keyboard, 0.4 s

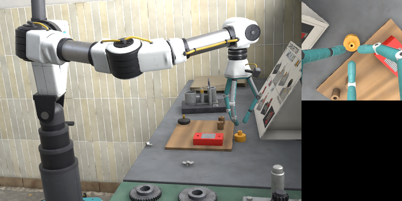R 257 400 1147, 0 100 0, -100 0 1, 25, tips 0 -19 199, 17 9 199, -17 10 199. Base. Camera 468, -2 26 96, 100 7 0

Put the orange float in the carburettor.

> d1 f23 s3
